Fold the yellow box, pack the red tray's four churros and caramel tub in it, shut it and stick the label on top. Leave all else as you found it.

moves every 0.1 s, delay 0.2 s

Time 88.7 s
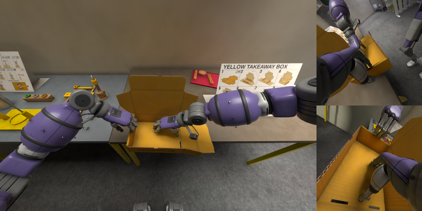C549 R512630313497600502403497524096t515487622i521604625m504608625r487607622e594540289 L464612309502600502400502503030t515476625i521429626m504433623r488431622e401581253 E499550

Rm500498501 Li500503499m500490506
Rt505504501
Lm499489506
Rm500497502 Lm499488506
hold
Rm500496502 Lm499487506
Lm499487506
Lm499487506
Rm500496501 Lm499486506
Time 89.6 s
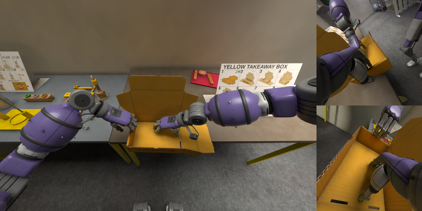C549 R511630314497600502403497524096t515487622i521604625m504608625r487607622e594540289 L464611309502600502400502503030t515476625i521430625m504432625r488431622e401581253 E499550

hold
Rm500495501
Lm499485505
hold
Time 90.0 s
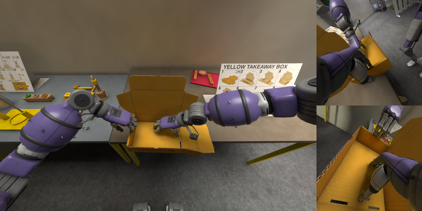C549 R511630314497600502403497524096t515487622i521604625m504608625r487607622e594540289 L464611309502600502400502503030t515476625i521430625m504432625r488431622e401581253 E499550

Rt504505501 Lm498485505
Rm500494502
Lm498485505
Rm501494502
Rm501493502 Lm499484505
Rt504506501
hold
hold
Rm500492502
Lm499484505
Lm498483505
Rm501491502
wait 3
Rm500490502
hold
Lm499483506
hold
Rm501489502
hold
Lm499482505
hold
L500511501r499498500
Rm501488502 L500499501t500506500i500494500m499475504r499493500
L500483501t500512500i500488500m498469503r500488500
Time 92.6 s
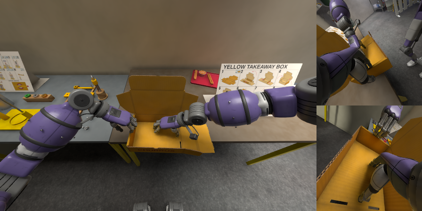C549 R511630314497600502403496524096t515486621i521604625m504607625r487607622e594540289 L463611309502600502400502503031t515476625i521430625m504431625r488431622e401581253 E499550

L490479504500496497500t500515500i500485500m500482498r500487500
Rm500488502 L476487506501491491500i500490500m501503497r500490500
L467497507501488488500m501511498
L466500508501487487500m501510499e488499470
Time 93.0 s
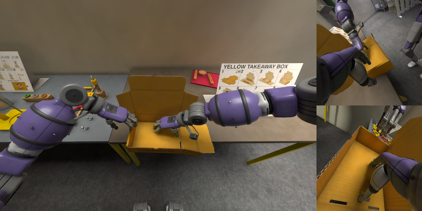C549 R511630313497600502403496524096t516486621i521604625m505607625r487607622e594540289 L459604310507600502400507497065t515490625i521416626m503404627r487417622e397578250 E499550

L467500510502487487500m500505499e493501474
L468499513502487488500
Rm499489502 L474498524502487490500
L482498538502487492500
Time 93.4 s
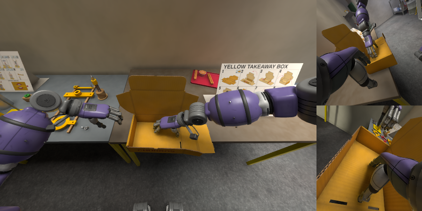C549 R511630313497600502403496524096t516486621i521604625m504606625r487607622e594540289 L445603314525596507406526478062t515492625i521415626m504414626r487415622e393578239 E499550

L490498547502488494500
L498497548501489496500
L513498535501492498500
L529500517
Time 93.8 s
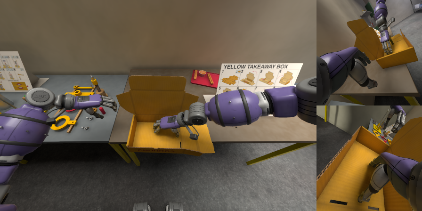C549 R511630313497600502403496524096t516486621i521604625m504606625r487607622e594540289 L440602333533593515415537462062t515492625i521415626m504415625r487415622e398580248 E499550

L526501495500499500500
Rm500489503 L512500477
L503501466
L503501464
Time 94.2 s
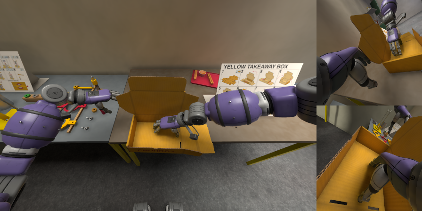C549 R511630313497600502403496524096t516486621i521604625m504606625r487607622e594540288 L448601332534593516417537459062t515492625i521416626m504415625r487415622e400582247 E499550

L508500469500505500500
L514500473500512500500
L519500481500517500500i501498500
Rm497489502 L522500488500518500500
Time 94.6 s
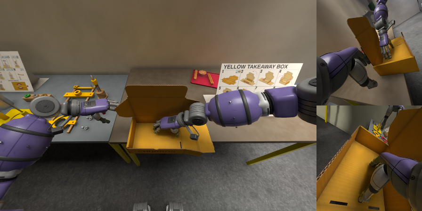C549 R511630313496600502403496523096t515486621i521604625m506606626r487607622e594540289 L452602318535593514414537466062t515492625i520416626m504415625r487415622e397582237 E499550

Rm496489502 L525501490499518500500i502497500
L528502489499517500500
L531501495500513500500
L532501505500507500500i500501500m501497500
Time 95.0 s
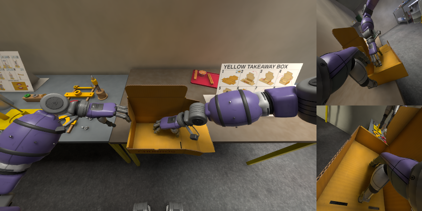C549 R511630313496600502403496523096t515486621i521604625m505606626r487607622e594540289 L462602312537593505408537489062t515492625i522414626m504417625r487415622e399583243 E499550

Rm497489502 L523501508i499501500m500499500r500498500
L510501505r500497500
L502501502500500500500
L500501501
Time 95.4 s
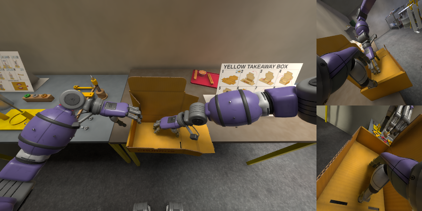C549 R511630313496600502403496523096t515486621i521604625m503606626r487607622e594540289 L471602313537593502407537495063t515492625i521415626m504414625r487416622e404585249 E499550

Rm499490501 Lr500497500
hold
Rm500490501
R504514499
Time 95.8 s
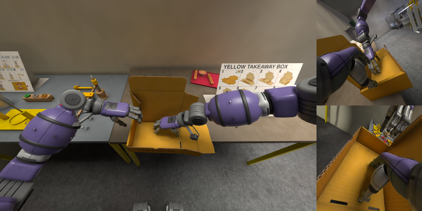C549 R511630313496600502403496523096t515486621i521604625m503606625r487607622e594540289 L471602313537593503407538495063t515492625i521415626m504414625r488414622e404585249 E499550

Rm500490502 Lr500499499
Rm500490502
hold
L499501502
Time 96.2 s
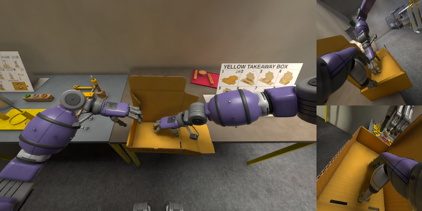C549 R511630313497600502403496523096t516485621i521604625m503606625r487607622e594540289 L471602313537593503407538495063t515492625i521415626m504414625r488414621e404585249 E499550

hold
Rm500490503 L500501501
Lr499500501
hold
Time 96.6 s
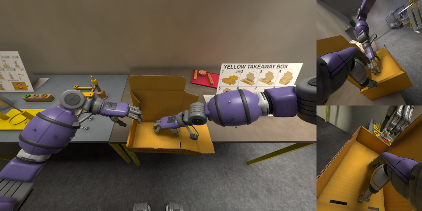C549 R511630313497600502403496524096t516486621i521604625m504606625r487607622e594540289 L471602313537593503407538495063t515492625i521415626m504414625r488413621e404585249 E499550

hold
L482501500500497500500t500505500i500495500m500495500r499495500
L464501500499492501500t500511500i500489500m500489500r500489500
L464499503499488504500t500516500i500484500m500485500r500482499
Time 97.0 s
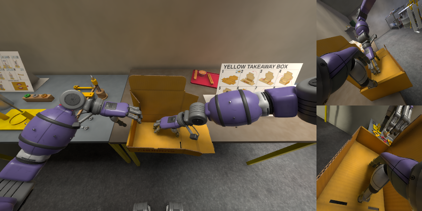C549 R511630313496600502403496524096t516486621i521604625m504606626r487607622e594540289 L468602312537593503408538494064t515493625i521414626m504413625r487412622e402585247 E499550

L474498506498486508500t500516498i500485498m500484499r500481498
Rm500491502 L480497503497486510500m500488499
L484498495497488511500m499492500r500493499
L489500476496494513500r500501501
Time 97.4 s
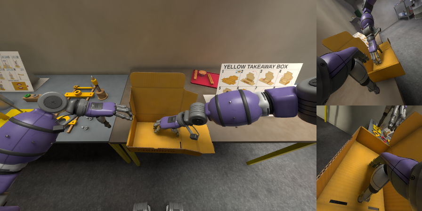C549 R511630313496600502403496524096t516486621i521604625m504606626r487607622e594540289 L455601314527596507407528475096t515511623i521398625m505395625r487391620e395579241 E499550

R504512497 L498501460495498513500r500503501
R504500497t502507502e502496499 L519502467496496511500m500502500e495495489
R507487497499501500500 L537504484496491508500e511513509
R522479497501504503500t500502501 L547506503497488505500m500503500e526525526
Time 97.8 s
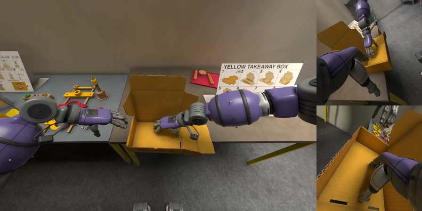C549 R512629312497600501403497524096t517489622i521604625m504604626r487607622e595539288 L455601301509600504406509466096t515512623i521399626m504391625r487392621e389574234 E499550

R539480493502507505500t498498500m500505498e541490465 L549507515499488503500e536530534
R548482491502508506500t497497500m500508498e547496451 L549507523500489501500e542529536
R549484491501508507500t498497500m500508498e544501444 L545510528500489500500e543525532
R549484492502508506500e537499442 L536519527500491500500
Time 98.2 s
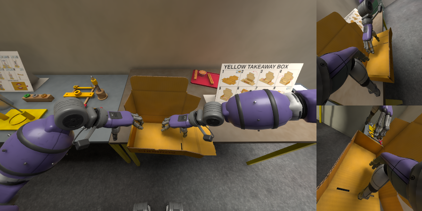C549 R526621310491599504406490532096t516490623i521604625m504602626r487607622e609535274 L475604305502600502413503450096t515512623i521399626m504394625r487393621e403586246 E499550

R550484493502509506500e531498440 L527530521500493500500
R549487497502510507500e523497445 L515541511
R550491502503512507500 L504547503
R548496509504513507500 L499543500
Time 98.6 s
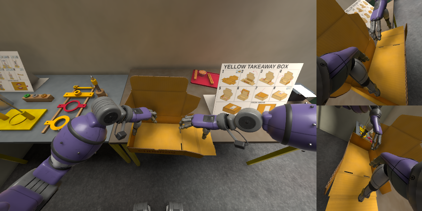C549 R547614307482598509413480544096t515488623i521604625m504606625r487607622e623535249 L487616314502600502419503442096t515512623i521399626m504394625r487393621e416593251 E499550

R544500513504513507500 L498534500
R528502510503509505500 L499526500
R510501504 L499520500
L499514499500499500500
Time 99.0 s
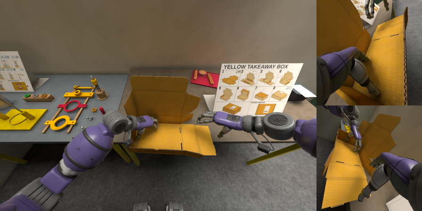C549 R564613311475595518424469557096t515488623i521604625m504606625r487607622e625534237 L487630314502600502419503442096t515513623i521399626m504394625r487393621e417595246 E499550

Lm500498500
L497513498t501497501
R499501501 Lt501496501i501494498
Lm500497501r500500501
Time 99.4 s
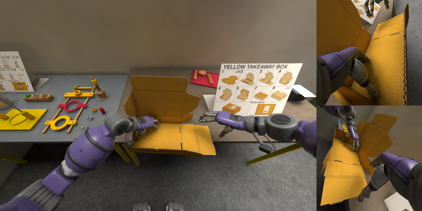C549 R565613312475595519424469557096t515488623i521604625m504606625r487607622e625534237 L488630314502600503419504441096t514515622i521399626m504395625r487393621e418595246 E499550

Lt502495502i501493498
Li500497499m500497501
Lt502495502i499500500
Ri500499500m500499500r500499500 Lt502495502r500500499
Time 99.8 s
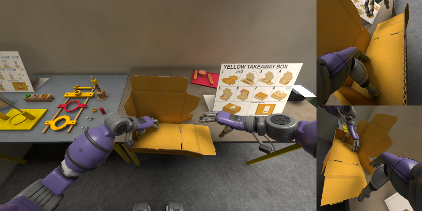C549 R565613312475595519424469557096t515488623i521604625m504606625r487607622e625534237 L488630314502600503419504441096t515514622i522393624m505395625r487393622e418595246 E499550

R499501515499500499500t500506501i500494500m500494500r500494500 Lm499496501
R497503537498499497500t500511501i500489500m500488500r500488500 Lt502494502
R495505552497497495500t500512501m500488500r500489500
R495506555496496494500t499513500i500490499m500488500r500489500e482505552
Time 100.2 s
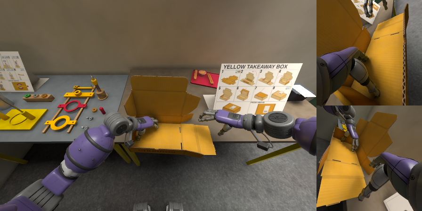C549 R564614319477596517423471557089t516494624i521596626m504600625r487601622e624536244 L487630315502600504419504441096t514513623i521394624m504394625r487393621e417595246 E499550

R490512542495496495500t499510500i500495500m500494500r500490500
R481520523494497497500t500505500i500494500m500495500r500496500 Lt502494502m499496500
R475528507493498499500t500502500m500499500r500496500
R473529501493499500500t501508500i500494500m500497500
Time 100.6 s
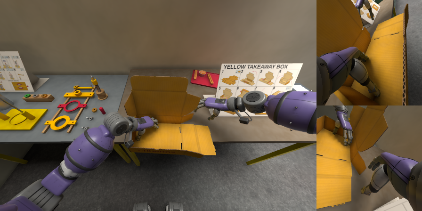C549 R560619335482598508418480554066t515507624i521587625m504589625r487588622e616540263 L488630314503600504419504441096t515513623i521394624m504394626r487393621e417595246 E499550

R486522493495499500500t500502500i500499500m500497500
R508508483t500505500i500497500 Lt503494502m498495500
R516500473t500497500i500502500
R511498468501500500500e516489476 Lt502493502
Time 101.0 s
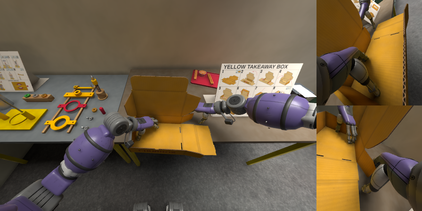C549 R555627331482598501417484554059t515511624i521584625m504586625r488586622e614543266 L488630314503600503419504441096t515513623i521394624m504394625r487393621e417595246 E499550

R500498467502499499500t500497500i500503500
R492497468503496498500 Lm499498500
R487498473504491498500 Lt503492502m499499500
R485498483503486498500 Lm499500500
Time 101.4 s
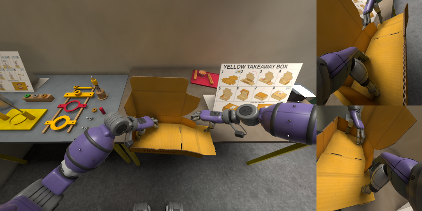C549 R556626317484599504416484552062t515509624i521586625m504586625r487586622e619539257 L487630314502600503419503441096t515513623i521394624m503391625r488393621e417595246 E499550

R485499490502483498500 Lm500501500
R485500495502482499500i501499501
R485501495501481500500 Lt503491503m500502501r500500501
R485501493500481500500 Lt503490503
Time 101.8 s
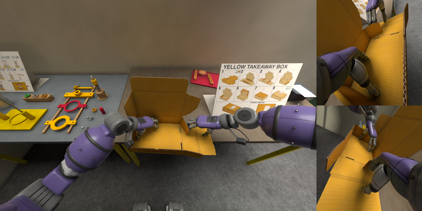C549 R549626312485599505406484530062t515508624i521586625m504586625r487586622e618540258 L487630314502600503419503441096t515514622i521394624m503391624r488393621e418595246 E499550

R481502492501484499500e492501515 Lm500503502
R476503490502489496500i499500499
R471504494504495493500 Lm500504502
R469505501507499491500 Lt503491502r500500499
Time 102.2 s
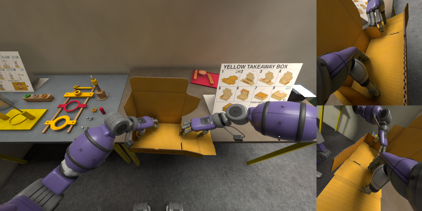C549 R541626308487599503401486507062t515508624i521585626m504585625r488586622e615541265 L487630314502600503419503441096t515514622i521394624m504391625r488393622e417595246 E499550

R470505511507500493500e477490533 Lm500505501
R473505521505500495500e476501529
R482505519502500496500e483507518 Lt503492502m500506501
R492502510 Lt502493502
